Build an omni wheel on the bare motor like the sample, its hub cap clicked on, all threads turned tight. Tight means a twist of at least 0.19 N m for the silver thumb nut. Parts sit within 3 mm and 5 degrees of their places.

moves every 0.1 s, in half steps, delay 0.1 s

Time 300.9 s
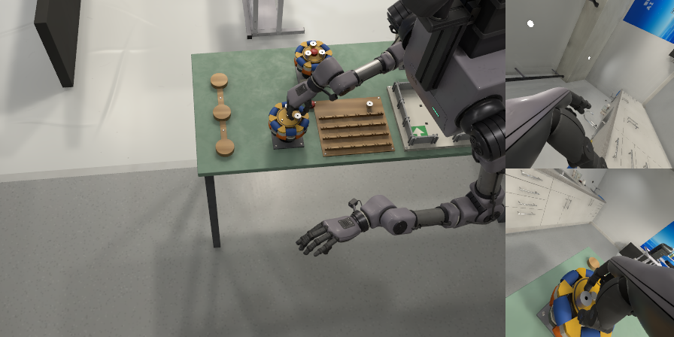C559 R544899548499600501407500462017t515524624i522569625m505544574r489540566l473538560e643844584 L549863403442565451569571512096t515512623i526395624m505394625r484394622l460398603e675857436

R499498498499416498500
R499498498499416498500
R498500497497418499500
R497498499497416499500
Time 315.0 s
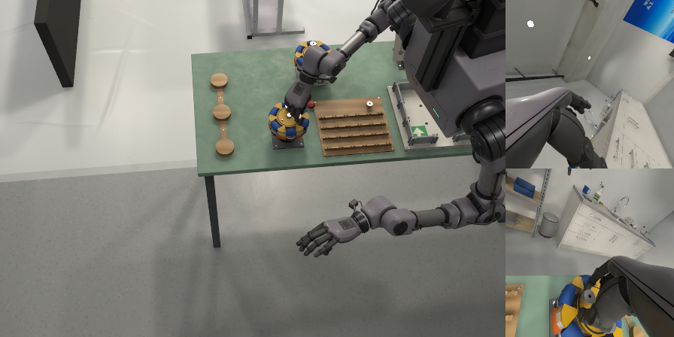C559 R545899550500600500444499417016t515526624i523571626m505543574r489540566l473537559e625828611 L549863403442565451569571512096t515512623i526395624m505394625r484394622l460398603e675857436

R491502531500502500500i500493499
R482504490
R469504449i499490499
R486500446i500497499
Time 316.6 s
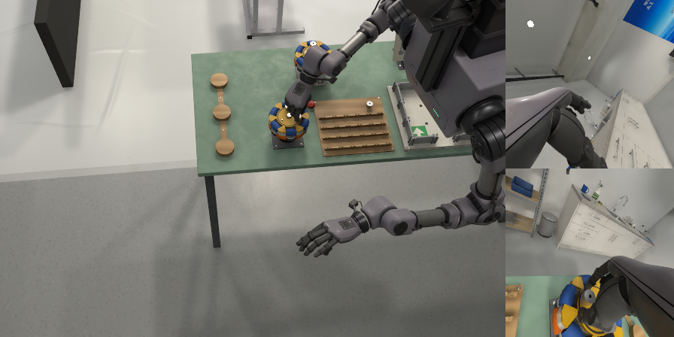C559 R545899550500600499443499418017t516526624i523571626m505543574r489540566l473537559e625828611 L549863403442565451569571512096t515512623i526395624m505394625r484394622l460398603e675857436

R492502533500502500500i499493499
R490502506i499492499
R485504479i499490498
R500502462
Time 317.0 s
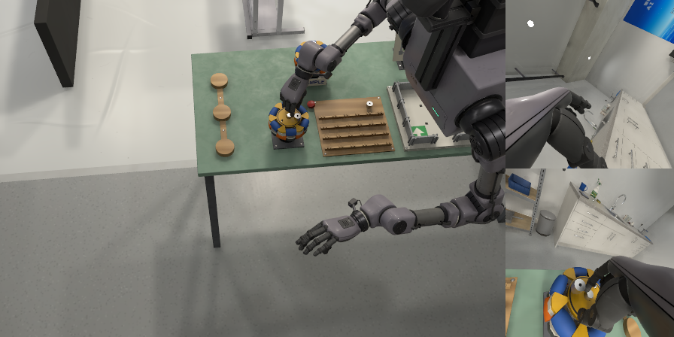C559 R542899553500600500442500419015t516525624i522567626m505543574r489540566l473537559e620824615 L548863404442565451569571513096t515512623i526395624m505394625r484394622l460398603e675857436

R521500469i500501500
R522498486i500503501
hold
hold
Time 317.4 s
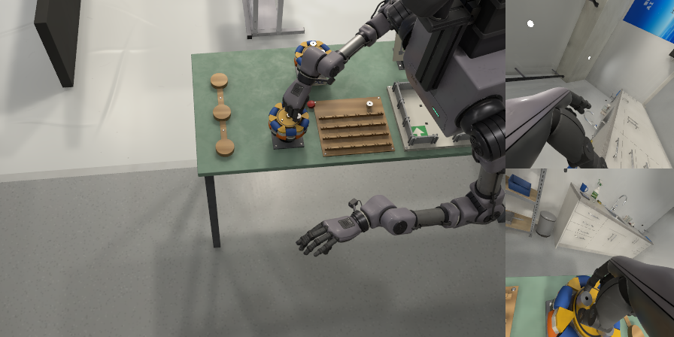C559 R544899548500600500442499419015t516525624i522567626m505543574r489540566l473537559e625831608 L549863403442565451569571512096t515512623i526395624m505394625r484394622l460398603e675857436

hold
R499502498500476500500
R499502498500450500500
R497498499500438500500
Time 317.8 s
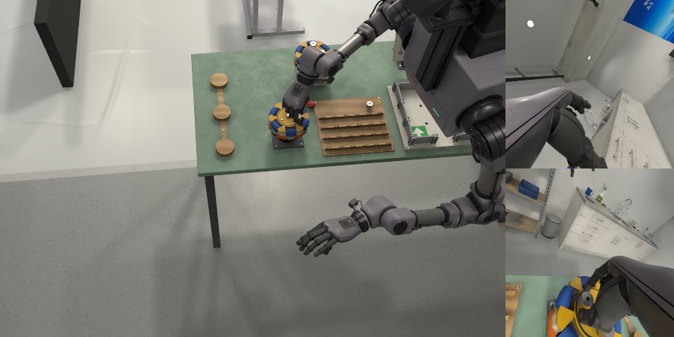C559 R545899548500600500451500413015t516525624i522567626m505543574r489540566l473537559e624831609 L549863403442565451569571512096t515512623i526395624m505394625r484394622l460398603e675857436

R499498498500438500500
R501498497500438500500
R499500498499440498500
R497498499499450498500
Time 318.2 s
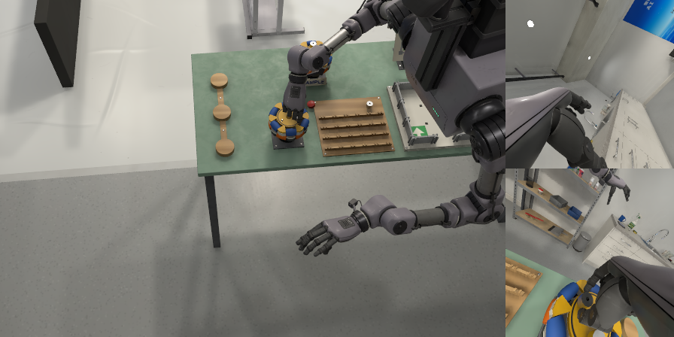C559 R544899548499600500494500400015t516525624i522567626m505543574r489540566l473537559e613829611 L549863403442565451569571512096t515512623i526395624m505394625r484394622l460398603e675857436

R499498498499462498500
R502500499500478500500
hold
hold
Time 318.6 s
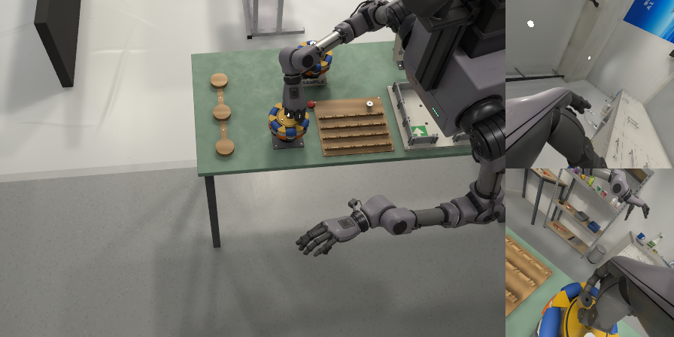C559 R544899547499600499517499401015t516525624i522567626m505543574r489540566l473537559e607833607 L548863403442565451569571512096t515512623i526395624m505394625r484394622l460398603e675857436

R498500501
hold
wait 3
Rt500501501i500497500
R499500498t499504501i499494500
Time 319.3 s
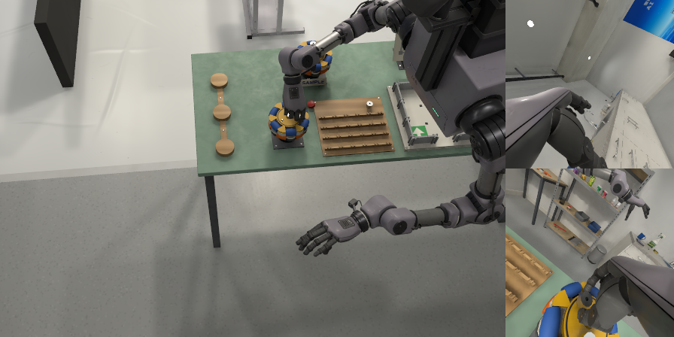C559 R544899547500600499517499401015t516525624i522567626m505543574r489540566l473537559e607833607 L549863403442565451569571512096t515512623i526395624m505394625r484394622l460398603e675857436

Rt499505500
Rt500506500i500494500
Rt500502499i500497499
Rt502514496i499485495m500500498r500500499l500500499
Rt503527490i498473488m500500497r500500497l500500497
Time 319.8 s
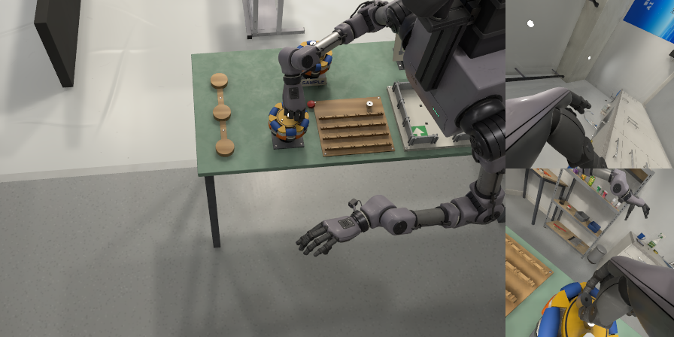C559 R544899547500600499517499401010t515528625i522563626m505543574r489540566l473537559e607834607 L549863403442565451569571512096t515512623i526395624m505394625r484394622l460398603e675857436

Rt504535485i497466482m500500497
R498498501502502499500t505534485m500500497r500500497
R498498501500516500500t506534485i497466482m500500497r500500497l500500498
R497498502500530500500m500500497l500500498
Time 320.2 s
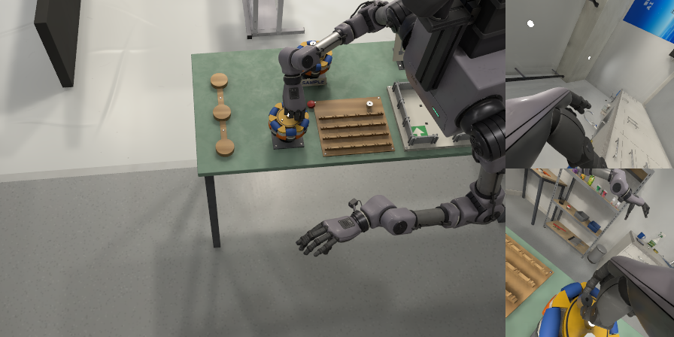C559 R544899547500600500515500401007t513531624i522561626m505543570r489540563l473537556e607834606 L549863403442565451569571512096t515512623i526395624m505394625r484394622l460398603e675857436

R497498502500536500500m500500497r500500497l500500498
R497498502501538502500t509533486m500500497r500501497l500501498
R497498502501534502500
R495498503501530502500t512533486m500500497r500501497l500501498
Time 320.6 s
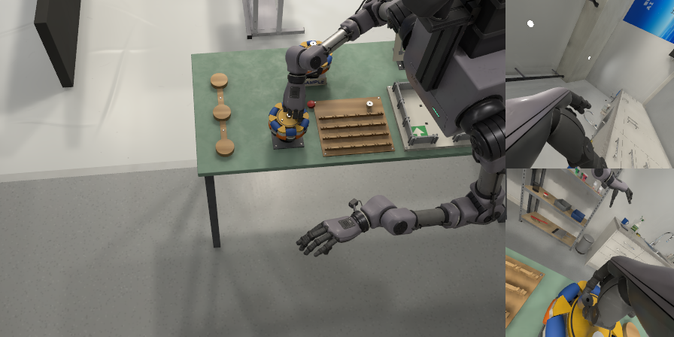C559 R545899547500600500490500401005t509532623i522561626m505544567r488541559l473538554e611830610 L549863403442565451569571512096t515512623i526395624m505394625r484394622l460398603e675857436

R495498503501528502500
R495498503501526502500t515533485m500501497r500501498l500501498
R493498504501520502500
R493498504501514502500
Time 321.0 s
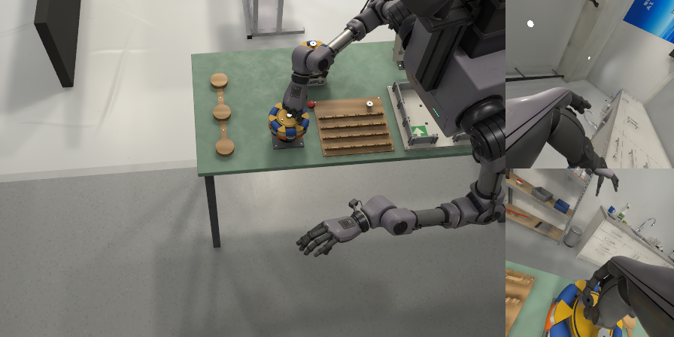C559 R545899547501600500472500404005t508532623i522561626m505544564r488542556l473539552e615829611 L549863403442565451569571512096t515512623i526395624m505394625r484394622l460398603e675857436

R495498503501512502500
R495498503501510502500t516533485i497466481r500501500l500501499
R495498503501510502500
R495498503501510502500
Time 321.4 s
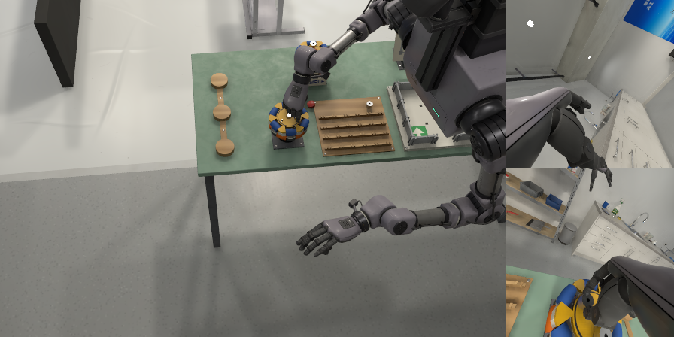C559 R545899547500600500465500406006t508532623i522561626m505545563r488543556l472540551e617829611 L549863403442565451569571512096t515512623i526395624m505394625r484394622l460398603e675857436

R495498503501512502500t517534485
R495498503501512502500
R495498503500510500500
R495498503500510500500
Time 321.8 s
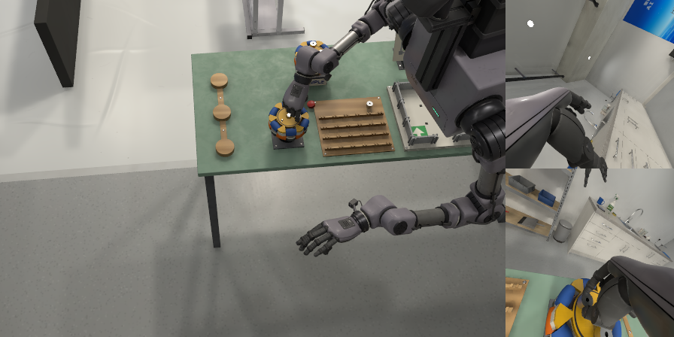C559 R544899547500600500459500409007t511531624i522561626m505545563r488543556l472540550e619829611 L549863403442565451569571512096t515512623i526395624m505394625r484394622l460398603e675857436

R498498504501510502500
R498498504501512502500
R498498504500518500500
R498498504500524500500
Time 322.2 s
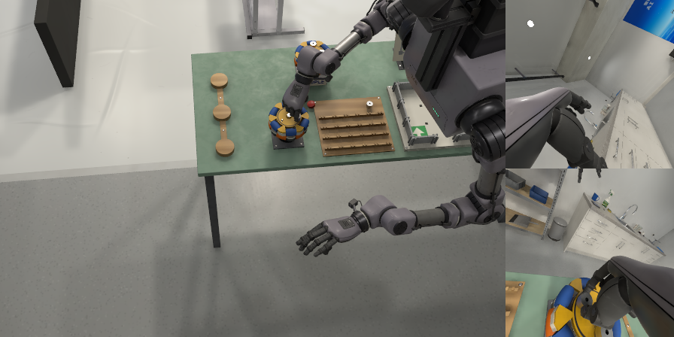C559 R544899548500600499453499412007t512531624i522561626m505545563r488543556l472540550e621830610 L549863403442565451569571512096t515512623i526395624m505394625r484394622l460398603e675857436

R498498504502526499500t514534484i498465480
R499498503503526501500
R499498503501522502500
R499498503501516502500
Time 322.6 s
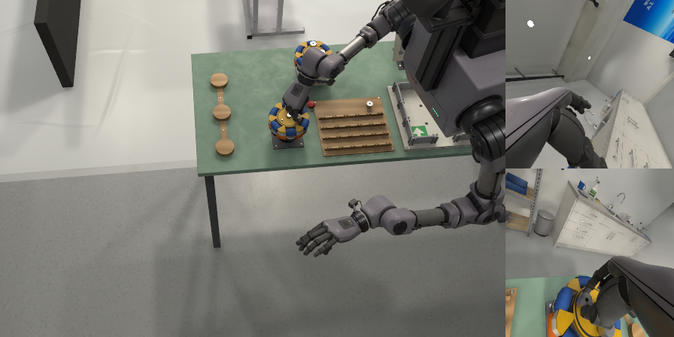C559 R544899548500600500438500421007t513531624i522561626m505545563r488543556l472540550e626832607 L549863403442565451569571512096t515512623i526395624m505394625r484394622l460398603e675857436

R499498503500512500500
R499498503500510500500
R499498503500510500500
R499498503502510499500
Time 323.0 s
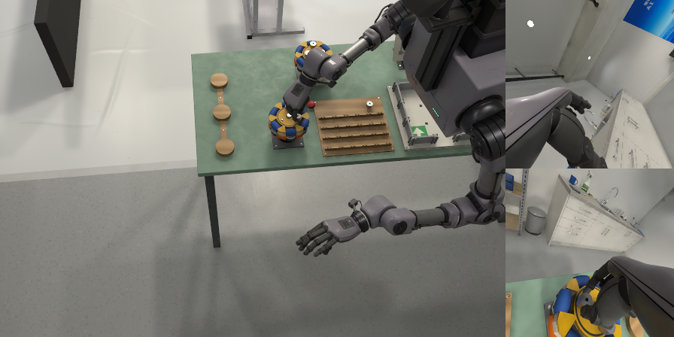C559 R544899548500600499433499426007t513531624i522561626m505545563r488543556l472540550e629834605 L549863403442565451569571512096t515512623i526395624m505394625r484394622l460398603e675857436

R499498503502510499500
R499498503501510502500t515535484i498465480
R501500502500500500500
hold
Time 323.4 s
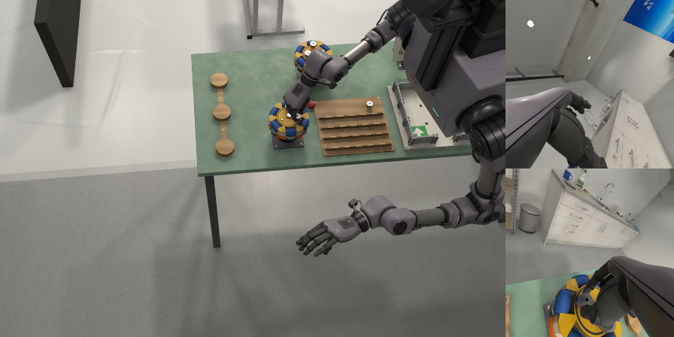C559 R544899548500600500429499429007t513531624i522561626m505545563r488543556l472540550e631835603 L549863403442565451569571512096t515512623i526395624m505394625r484394622l460398603e675857436

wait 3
Rt513530488i498469484
Rt506513496i499486495
Rt500499500i500501500
hold
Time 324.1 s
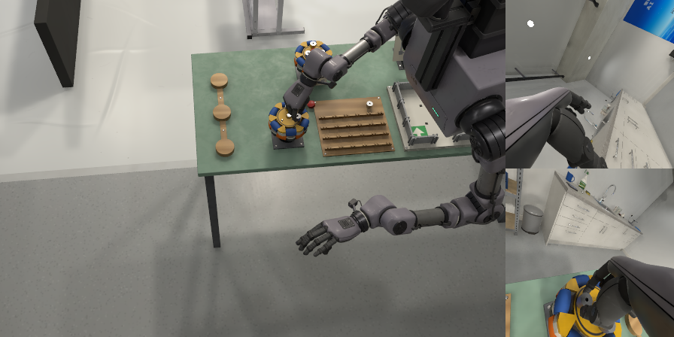C559 R544899548500600499431500428008t513530624i522562626m505545563r488543556l472540550e630834604 L548863403442565451569571512096t515512623i526395624m505394625r484394622l460398603e675857436

Rt501499500
R498500501i500500499
Rt501498500i500501500
Rt501494500i500504500m500499502r500499502l500499502
Rt502493500i501506500m500499506r500499505l501498505
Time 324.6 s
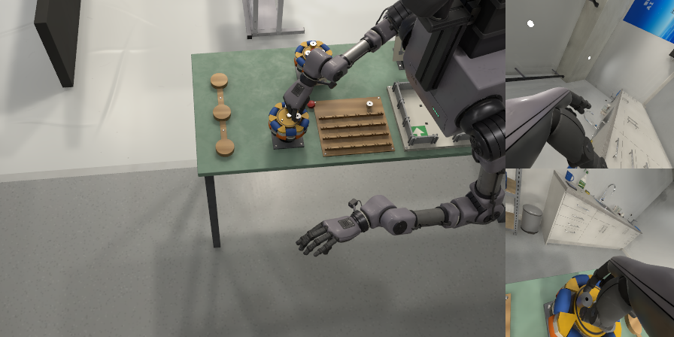C559 R544899548500600500430500428012t513528624i522565626m505545563r488543556l472540550e630835604 L549863403442565451569571512096t515512623i526395624m505394625r484394622l460398603e675857436

Rt501497500m500499508r500499505l501497506
Rt501500500i500501500m500499507r500499505l500498505
Ri500499500m500500505r500499505l500500504
R500498500m500500503r500499504
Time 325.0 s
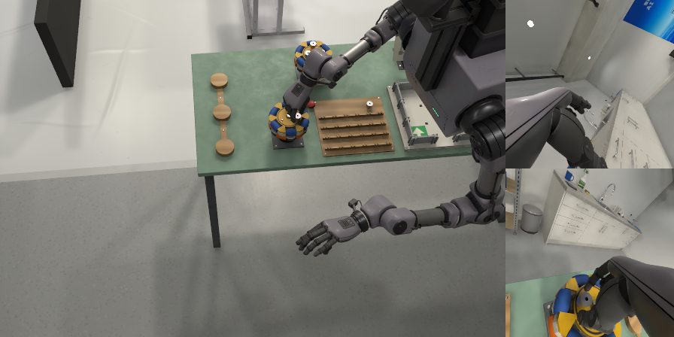C559 R544899548500600500430500428019t515523624i523570626m505543570r488542561l473537556e630835604 L549863403442565451569571512096t515512623i526395624m505394625r484394622l460398603e675857436

R500486500t500501500m500501502r500499503l500500502
R500470500t500499500i500501500
R500460500t500498500i500503500
R500458500m500500501
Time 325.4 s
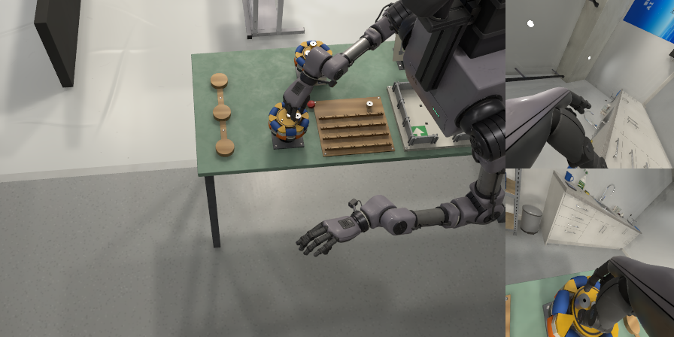C559 R544896548500600500430500428017t515524624i522569626m505543574r489540566l473537559e629832606 L549863403442565451569571512096t515512623i526395624m505394625r484394622l460398603e675857436

R500470500t500498500
hold
hold
hold
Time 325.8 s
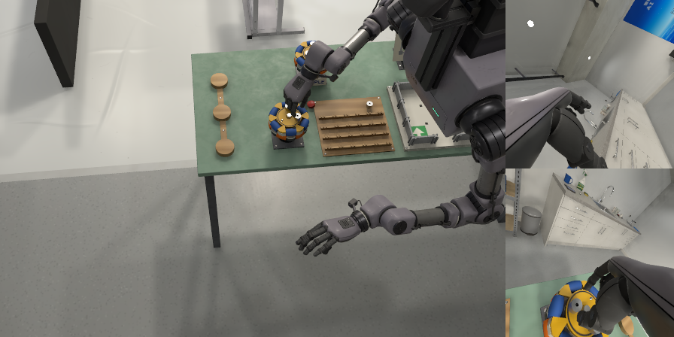C559 R544890548500600500430500428021t515522624i523572626m505543574r489540566l473537559e625826612 L548863403442565451569571512096t515512623i526395624m505394625r484394622l460398603e675857436

R500500500
B494500504
B482500513
B467500525
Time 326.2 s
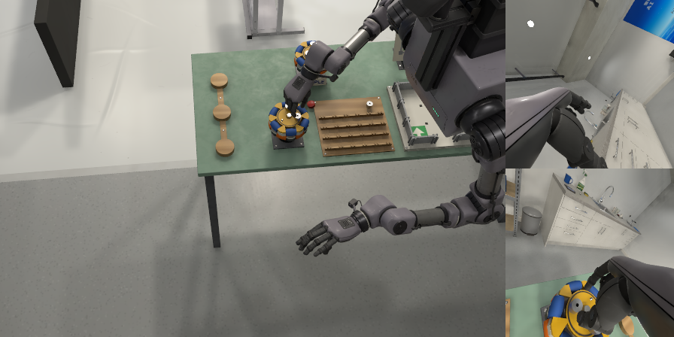C559 R544890548500600500430500428021t515521624i523572626m505543574r489540566l473537559e626827612 L549863403442565451569571513096t515512623i526395624m505394625r484394622l460398603e676857436

R506502503502500499500 B454499535
B445499542
B439498546
B437498547
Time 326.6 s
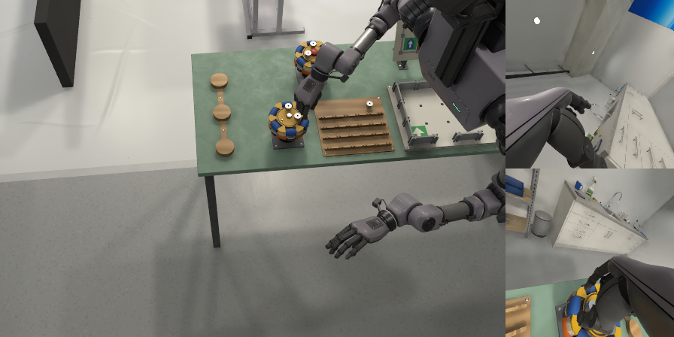C559 R556890545500600500437501422021t515521624i523572626m505543574r489540566l473537559e631827616 L574863401447565446568571519096t515512623i526395624m505394625r484394622l460398603e697857446

B440498545
B447499540
B460499531
B474500521
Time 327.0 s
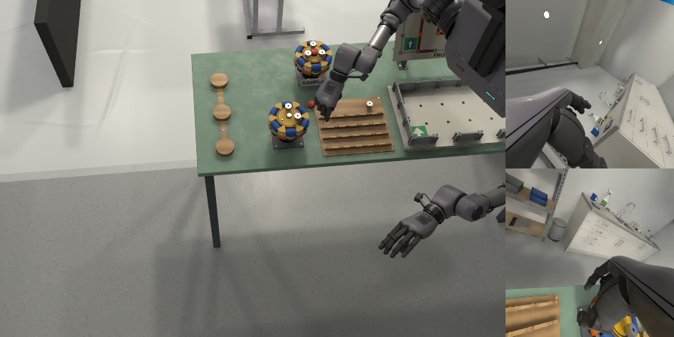C559 R574890544501600501448501415021t515521624i523572626m505543574r489540566l473537559e638827624 L610864404454565440565571527096t515512623i526395624m505394625r484394622l460398603e726857463

B489500509
hold
R497498497
hold
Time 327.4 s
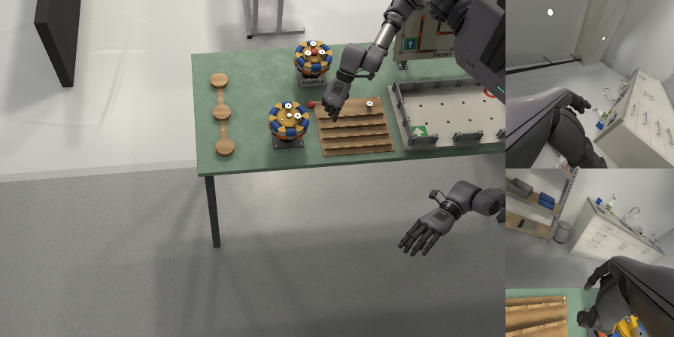C559 R578890543500600500451501413021t515521624i523572626m505543574r489540566l473537559e640827626 L620863405456565438563571530096t515512623i526395624m505394625r484394622l460398603e734857469

hold
hold
hold
R518512518500484500500
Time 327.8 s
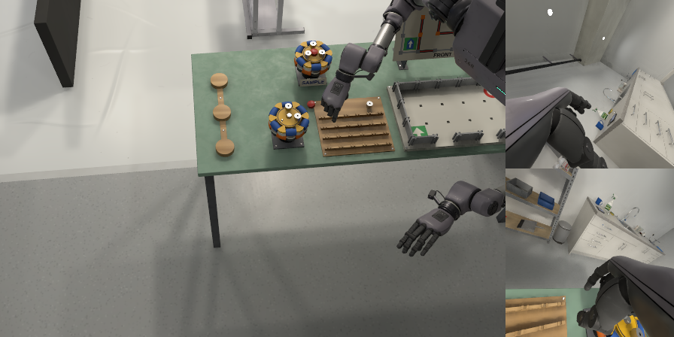C559 R578890543500600500451501413021t515521624i523572626m505543574r489540566l473537559e640827626 L619863404456565438564571530096t515512623i526395624m505394625r484394622l460398603e733857469

R537524535500466500500
R551534554500450500500
R559540558500438500500
R559540560500432500500
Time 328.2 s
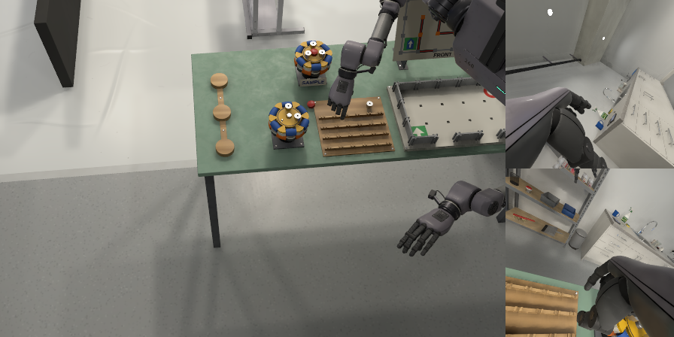C559 R586895551500600501475501403022t515521624i523572626m505543575r489540566l473537559e634815633 L619863405456565438564571530096t515512623i526395624m505394625r484394622l460398603e733857469

R559540560499430498500
R554538557499432498500
R556538554499430498500
R557538552499430498500
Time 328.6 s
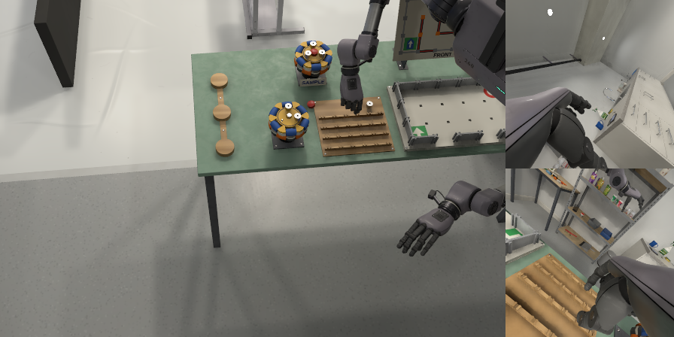C559 R598904563499600500524501403022t515521624i523572626m505543575r489540566l473537559e621800637 L619863405456565438564571530096t515512623i526395624m505394625r484394622l460398603e733857469

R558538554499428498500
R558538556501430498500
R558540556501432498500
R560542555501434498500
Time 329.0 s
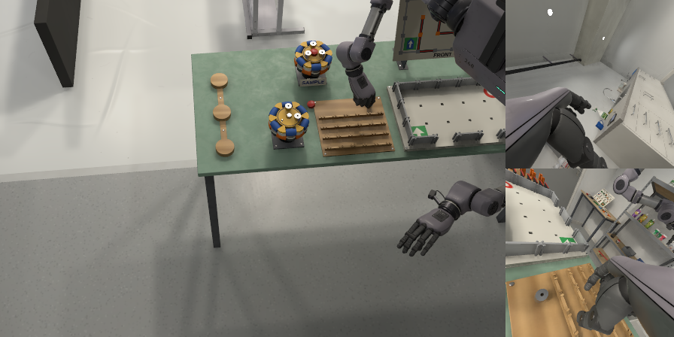C559 R610912574499600500568501426022t515521624i523572626m505543575r489540566l473537559e628807636 L619863405456565438564571530096t515512623i526395624m505394625r484394622l460398603e733857469

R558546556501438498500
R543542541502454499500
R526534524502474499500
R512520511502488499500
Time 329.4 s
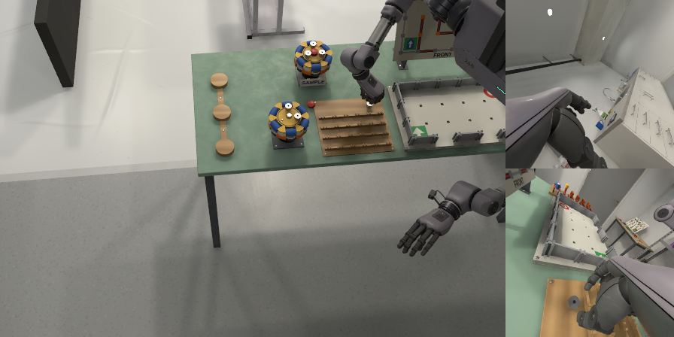C559 R620921584500600499590500457022t515521624i523572626m505543575r489540566l473537559e642819632 L619863405456565438564571530096t515512623i526395624m505394625r484394622l460398603e733857469

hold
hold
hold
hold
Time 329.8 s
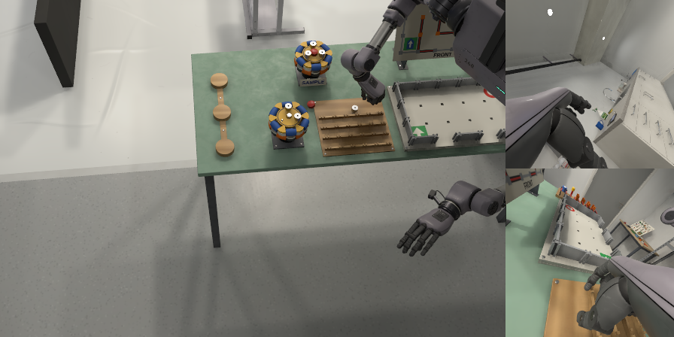C559 R621922585500600500591500459022t515521624i523572626m505543575r489540566l473537559e645822630 L619863405456565438564571530096t515512623i526395624m505394625r484394622l460398603e733857469

hold
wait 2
R479496494
R456490486
R437488479
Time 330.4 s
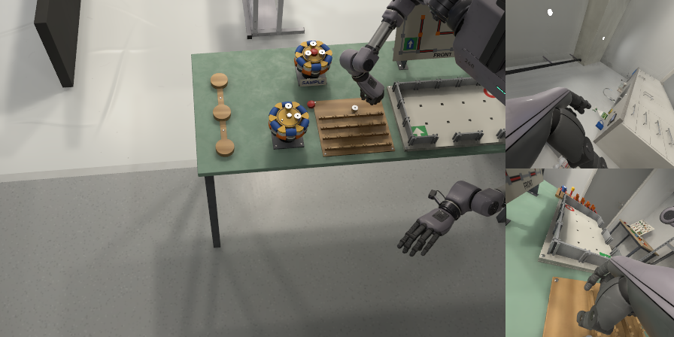C559 R618922584500600500591500459022t515521624i523572626m505543575r489540566l473537559e644823629 L620863405456565438564571530096t515512623i526395624m505394625r484394622l460398603e733857469

R435492477
R449504482
R467514487
R486512494
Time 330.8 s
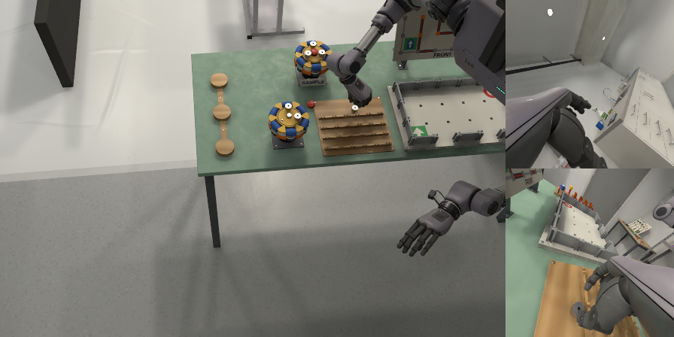C559 R606921580500600500591500459022t515521624i523572626m505543575r489540566l473537559e637827625 L619863405456565438564571530096t515512623i526395624m505394625r484394622l460398603e733857469

hold
hold
hold
hold
hold
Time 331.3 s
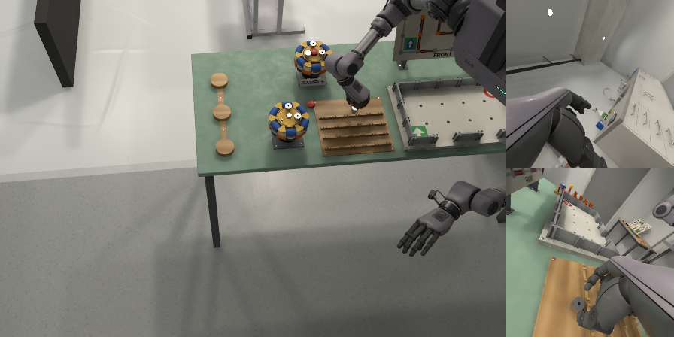C559 R605922580500600500591500459022t515521624i523572626m505543575r489540566l473537559e637830623 L619863405456565438564571530096t515512623i526395624m505394625r484394622l460398603e733857469

hold
R500516500
R501530502
R502534499498500499500
R501530502
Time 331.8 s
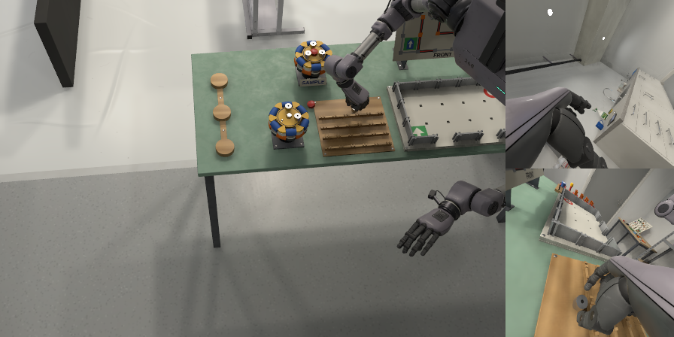C559 R605926580500600500591500459022t515521624i523572626m505543575r489540566l473537559e638833621 L619863404456565438564571530096t515512623i526395624m505394625r484394622l460398603e733857469

R500518500
hold
R500500500
Rt501502500i500497500
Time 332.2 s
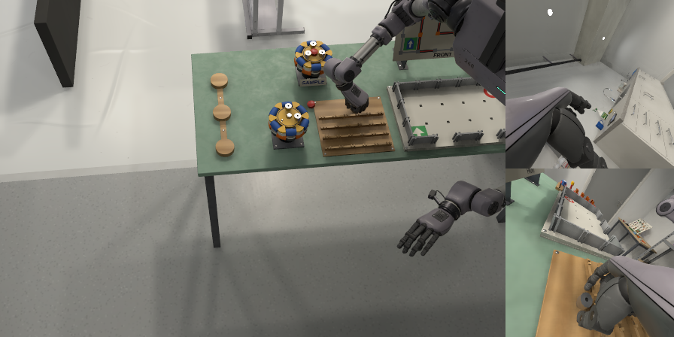C559 R606929580501600499591499460022t515521624i523572626m505543575r489540566l473537559e640836618 L619863404456565438564571530096t515512623i526395624m505394625r484394622l460398603e733857469

Rt500506500i499494500
Rt500509500
Rt500505500i500494500
Rt500504500i499494500
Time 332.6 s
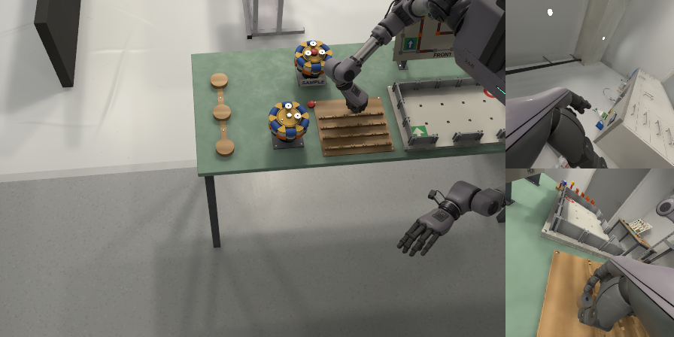C559 R605929580500600499591499459012t515528624i522566626m505543575r489540566l473537559e640836618 L619863405456565438564571530096t515512623i526395624m505394625r484394622l460398603e733857469

Rt500504500
Rt501503499i500496498m500500499
Rt501508498i499492497m500500497r500500498l500501498
Rt501511497i499489496r500500497l500500497
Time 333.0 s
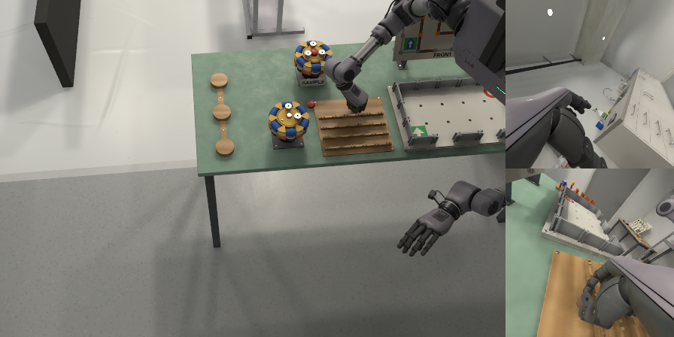C559 R605929580500600499591499459010t515529625i522564626m505544574r489540566l473537559e640836618 L619863405456565438564571530096t515512623i526395624m505394625r484394622l460398603e733857469

R500498500m500500497
R500492500t502512497i499489497m500500497r500500497l500500498
R498476499m500500497r500500497l500500498
R493456498m500500497l500500498
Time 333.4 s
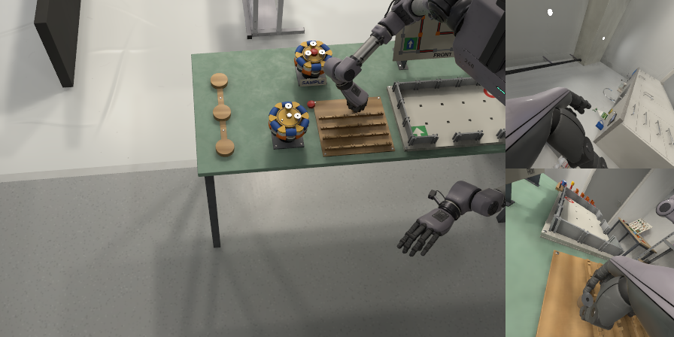C559 R605928580500600499591499459008t513530624i522563625m505544570r489540562l473538556e639835618 L619863404456565438564571530096t515512623i526395624m505394625r484394622l460398603e733857469

R472440490500504500500t503511497m500500497r500500497l500500498
R450432477500508500500
R425438466500512500500m500500497r500501497l500501498
R410446458500514500500
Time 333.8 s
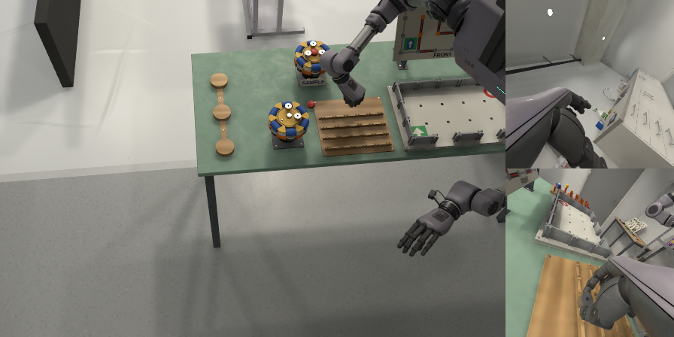C559 R598915577500600500590500456008t514530624i522563626m505544567r489540559l473538554e632827625 L619863405456565438564571530096t515512623i526395624m505394625r484394622l460398603e733857469

R401454454500516500500t504511497i499489496m500500497r500501498l500501498
R399456453500516500500
R399458455500518500500
R403460455500518500500t503511497m500501499r500502499l500501499
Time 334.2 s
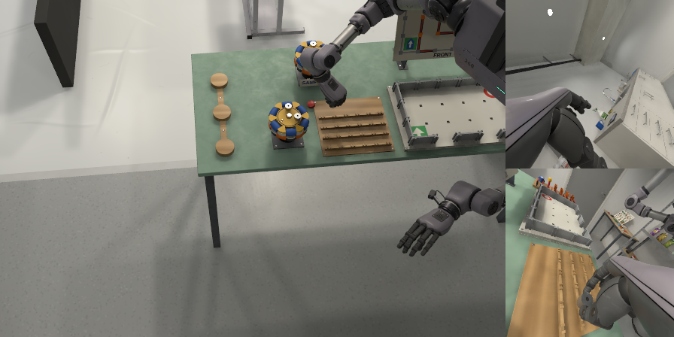C559 R578906567500600500584500446008t514530624i522563625m505544564r488541556l473539552e619828620 L619863405456565438564571530096t515512623i526395624m505394625r484394622l460398603e733857469

R401460454500518500500
R401458454500518500500
R399458455500518500500
R401460454501516502500
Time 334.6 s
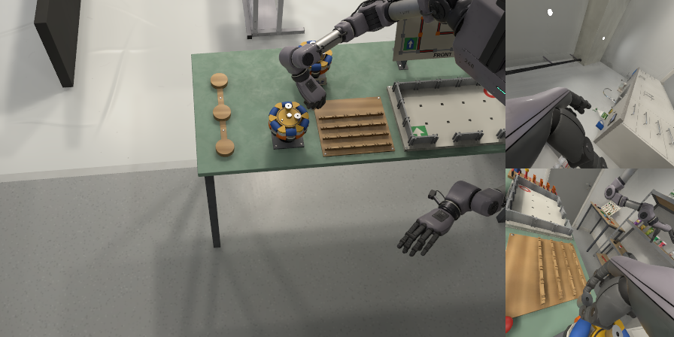C559 R557897558501600500576499435009t515530624i522563625m505545563r488543556l472540551e608833607 L619863405456565438564571530096t515512623i526395624m505394625r484394622l460398603e733857469

R403464454501514502500
R405468455501514502500
R418488462501512502500
R438510472501508502500
